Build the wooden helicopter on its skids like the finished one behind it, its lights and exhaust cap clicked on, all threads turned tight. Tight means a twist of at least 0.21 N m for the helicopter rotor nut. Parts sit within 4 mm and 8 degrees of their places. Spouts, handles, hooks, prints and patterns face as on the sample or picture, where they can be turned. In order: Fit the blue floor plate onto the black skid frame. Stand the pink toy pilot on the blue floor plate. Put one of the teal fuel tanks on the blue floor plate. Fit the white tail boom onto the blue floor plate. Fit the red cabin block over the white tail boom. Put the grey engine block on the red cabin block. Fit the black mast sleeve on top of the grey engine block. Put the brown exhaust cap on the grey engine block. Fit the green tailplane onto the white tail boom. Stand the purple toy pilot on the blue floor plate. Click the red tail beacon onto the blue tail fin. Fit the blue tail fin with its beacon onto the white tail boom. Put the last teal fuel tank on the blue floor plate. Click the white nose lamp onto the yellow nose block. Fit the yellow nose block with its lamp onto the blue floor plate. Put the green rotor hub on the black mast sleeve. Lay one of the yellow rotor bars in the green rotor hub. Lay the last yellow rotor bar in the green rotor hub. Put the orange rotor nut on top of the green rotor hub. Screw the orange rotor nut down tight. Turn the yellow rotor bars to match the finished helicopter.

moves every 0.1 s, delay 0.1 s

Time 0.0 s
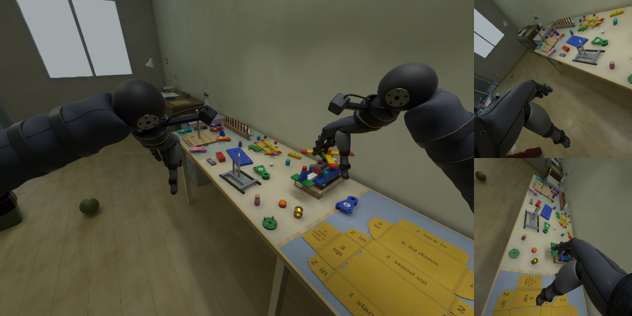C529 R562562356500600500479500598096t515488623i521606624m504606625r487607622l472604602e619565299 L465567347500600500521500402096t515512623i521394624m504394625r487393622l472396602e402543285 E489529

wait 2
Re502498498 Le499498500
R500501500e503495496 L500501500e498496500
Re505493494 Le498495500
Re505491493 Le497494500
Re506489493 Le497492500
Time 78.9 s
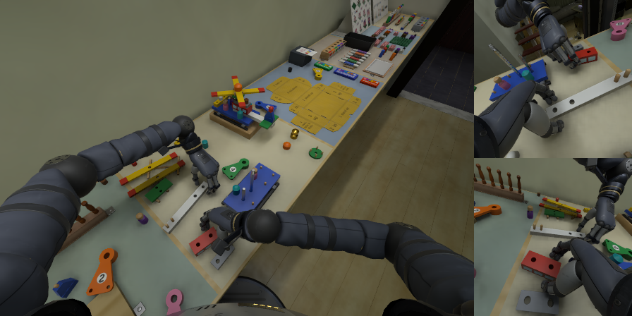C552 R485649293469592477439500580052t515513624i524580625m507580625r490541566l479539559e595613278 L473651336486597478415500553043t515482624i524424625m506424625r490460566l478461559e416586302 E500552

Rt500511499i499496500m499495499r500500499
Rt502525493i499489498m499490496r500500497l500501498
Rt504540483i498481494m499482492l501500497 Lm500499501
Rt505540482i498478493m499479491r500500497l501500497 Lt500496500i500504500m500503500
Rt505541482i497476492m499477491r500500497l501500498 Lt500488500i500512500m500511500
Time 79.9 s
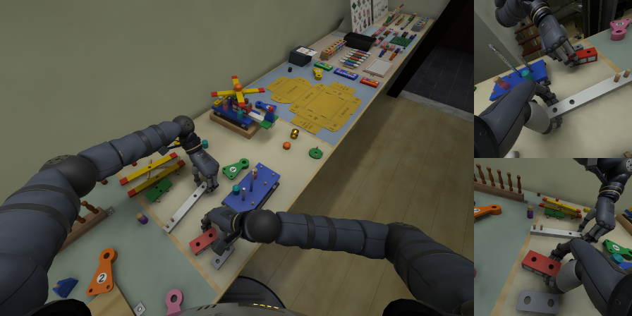C552 R485649293469592477439500580031t515525624i523571625m506571625r490540559l479539554e595613278 L473651335486597478415500553023t515472624i524434625m506433625r490460565l478461559e416586302 E500552

Rt501512497i500493499m500493498r500501498 Lm499520491r500500497l501500497
Rt500510498i500494499m500495499r500501498l500501499 Lt504466485i497519493m499518493r500500497
Rt501514497i499492499m500493498l500501499 Lt503473489i498516495m499515495l500500498
Rt502521494i499489497m499490496r499501499l500501499 Lt503474490i499515495m500514495r500500497l500500498
R500499500t502525493i499488497m499488496r499501499 Lt503477492i499513496m500511496l500500498
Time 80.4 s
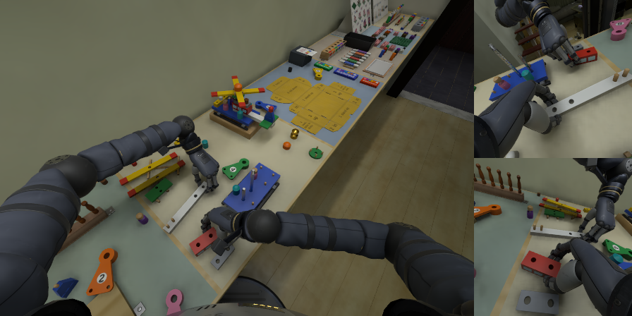C552 R485649293469592477439500580032t515524624i524571625m507571625r490542556l478541552e595613278 L473651335486597478415500553020t515470624i523435625m506435625r490460561l479461555e416586302 E500552

R501492500 Lt502479493i499512497m500510496r500499497l500499498
R503483502t503527492i498487497m500487496e502492509 Lt502481494i499511497l500499498
R510474506501500499500 Lt501481494i499510497m500509497
R518467511501499498500t503526492 Lt501482494m500508497r500499499l500499499
R525463515502498497500t502525492m499488496
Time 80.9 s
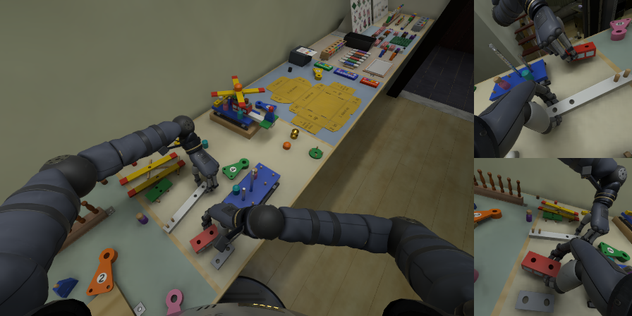C552 R488641294470593478439499579031t515524624i523570625m507570625r490543556l478541551e599608283 L473651335486597478415500553021t515471624i524435625m506435625r490459557l478460552e416586302 E500552

R530463518502498497500t502523493i499488497 L500499500
R535469520502499496500t502522494m499489497 L501493500t502479493i498510497m499509497r499499499l500499499
R539475521503498496500 L503484500e497490503
R542478520504498496500i499489497 L509474499499501500500t502478492i498511496m499510496
R544479520504498495500t502521494m500490497 L516466498
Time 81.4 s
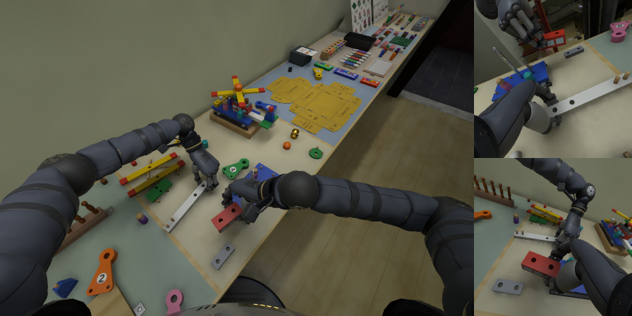C552 R504626304476595481437500578031t515524624i524570625m506570625r490543556l478541551e611594285 L473648335486597478415500553021t515471624i523435625m506435625r490458556l478458551e415584302 E500552

R545483518503498495500t502519495i499490498 L524461496498502500500r500499500
R547488516503498495500m500491497 L529459496t502477492i499512496m500511496
R549491512504498495500 L532461495498502500500t502475491i499513496e516484512
R550492509504498495500t501518495 L533462495498502501500
R550493506504497495500 L534462495498502501500
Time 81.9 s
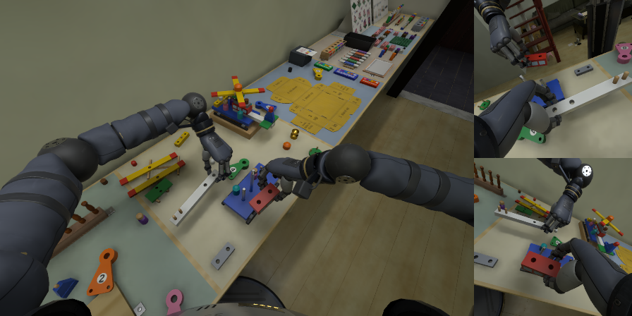C552 R532617314486598488434500575032t515524624i524570626m506570625r490543556l478541551e632574271 L488626334485596476417501556021t515471624i524435625m506435625r490457556l478458551e422575309 E500552

R551493504504497495500 L534463495498501500500
R551493501505498495500 L532467495498501500500t502476492
R550494499505498495500 L532473495497502500500
R547495497504498495500t502520495 L533484495e529491507
R543496497503498496500 L533496495498501500500t502478492i498511497m500510496e529494505
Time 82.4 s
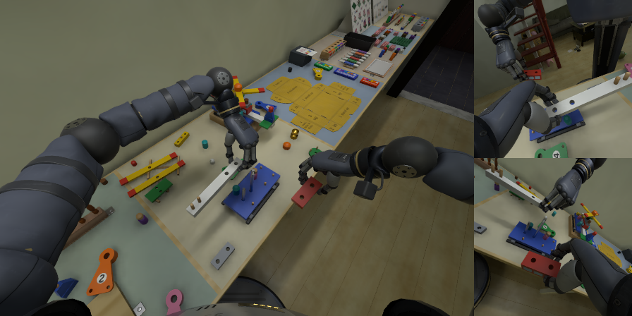C552 R560613316496600497431499572032t515524624i524570626m506570625r490543556l478541551e642558249 L506609331484595473419503559021t515471624i524435625m506435625r490457556l478458551e437568314 E500552

R532497498502499497500 L523504497t502478493e523501503
R521498499502499498500 L512508498499501500500t502479493e513504500
R510499499 L504507499m499509497
R503499499500500499500
hold
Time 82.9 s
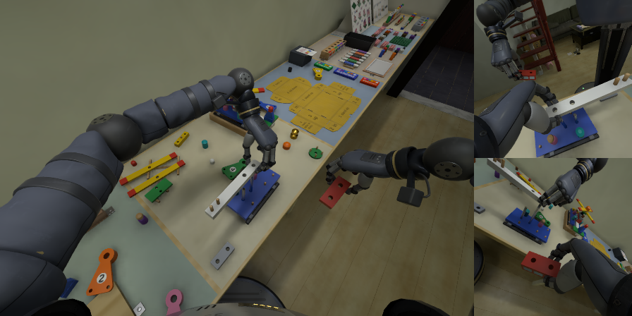C552 R573612315500600500429500571032t515524624i524570626m506570625r490543556l478541551e643552240 L515611330483594471420504560021t515471624i523435625m506435625r490457556l478458551e443569314 E500552

R500500500
hold
Lt502480494i499511497
hold
hold
L500501500502501501500i499510497
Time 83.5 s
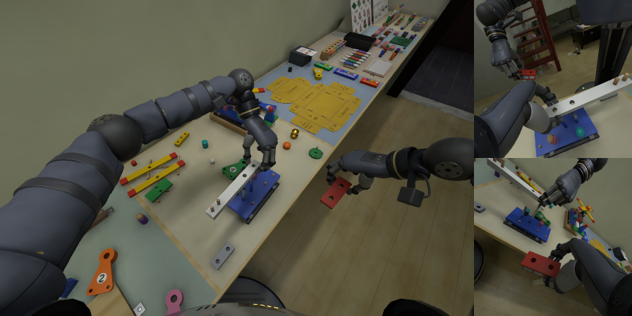C552 R573612315500600500429500571032t515524624i524570626m506570625r490543556l478541551e643552240 L515611330483594471420504560021t515471624i523435625m506435625r490457556l478458551e443569314 E500552

L500503500503502502500
L501505499t502481494m500508497
L501506499
L500508500t502482494i499509497
L499507500
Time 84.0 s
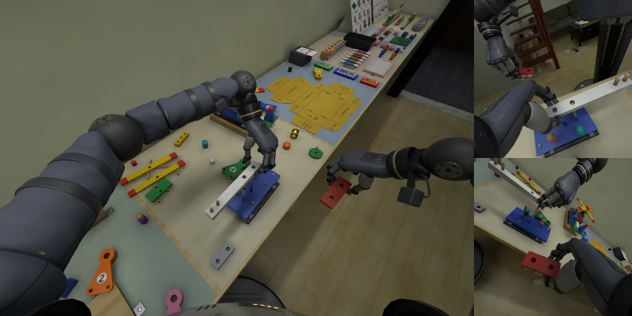C552 R573612315500600500429500571032t515524624i524570626m506570625r490543556l478541551e643552240 L515613330481595474421501561021t515471624i524435625m506435625r490457556l478458551e444569314 E500552

L500504500
L500501500t502480494i498510497
Lt502478493i498511497m499509497
hold
L500501500
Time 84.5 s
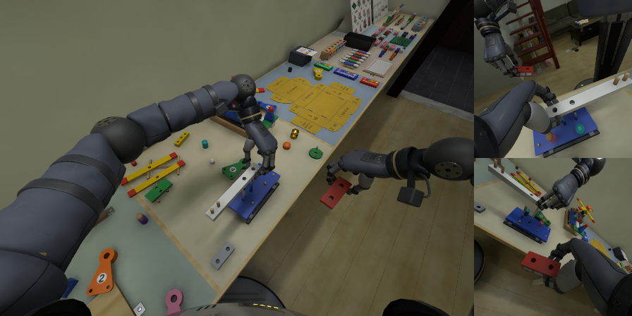C552 R573612315500600500429500571032t515524624i524570626m506570625r490543556l478541551e643552240 L515615330481595474421501561021t515471624i523435625m506435625r490457556l478458551e444570314 E500552

L500505500i499512496
L500510499500499501500
L500514499
L500516500
L500515500501500500500
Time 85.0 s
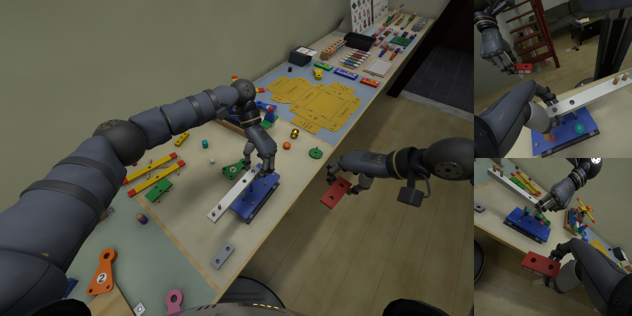C552 R573612315500600500429500571032t515524624i524570626m506570625r490543556l478541551e643552240 L515620330481595474420501560021t515471624i523435625m506435625r490457556l478458551e445573313 E500552

L500513500t502480493i499511497m500509497
L500507500
hold
hold
L499505500
